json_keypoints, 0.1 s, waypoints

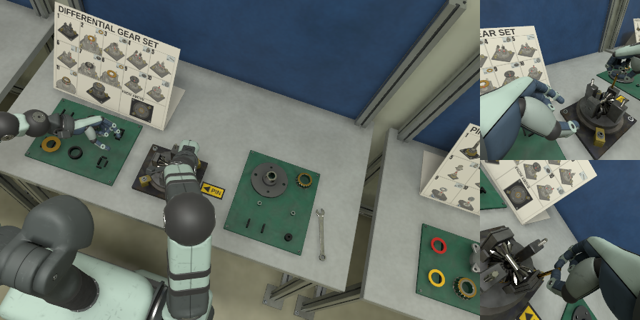R 495 -44 1010, 9 1 -100, 98 18 9, 0, tips 15 30 90, 16 44 92, 6 38 54, -8 36 48. L 456 164 1044, -13 -74 -66, -98 18 0, 22, tips 12 -15 104, 13 -63 105, 5 -37 62, -8 -34 56. Base. Camera 33 -221 2039, 45 2 -89, 31 -94 13
{"right": {"points": [484.2, -45.4, 1130.0, 484.7, -45.7, 1009.6, 504.3, -42.1, 1011.3], "thumb": [14.6, 30.2, 90.2], "index": [16.2, 44.4, 92.0], "middle": [5.7, 37.7, 54.1], "ring": [-8.3, 35.6, 47.7]}, "left": {"points": [471.5, 252.7, 1123.4, 434.8, 168.2, 1043.6, 476.4, 160.8, 1043.5], "thumb": [12.5, -15.1, 104.2], "index": [12.9, -63.5, 105.0], "middle": [5.4, -36.6, 62.4], "ring": [-8.4, -33.7, 55.7]}, "base": [0.0, 0.0, 0.000]}

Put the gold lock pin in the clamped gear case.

{"right": {"points": [484.3, -45.1, 1127.1, 484.5, -45.4, 1006.6, 504.6, -41.7, 1008.4], "thumb": [15.4, 34.7, 88.3], "index": [16.3, 40.6, 90.4], "middle": [5.6, 36.6, 55.4], "ring": [-8.3, 35.6, 47.6]}, "left": {"points": [471.3, 252.2, 1123.4, 434.6, 167.9, 1043.4, 476.3, 160.5, 1043.3], "thumb": [12.6, -14.9, 104.2], "index": [12.7, -64.3, 105.3], "middle": [5.5, -36.6, 62.8], "ring": [-8.2, -33.7, 56.3]}, "base": [-0.1, 0.2, 0.000]}
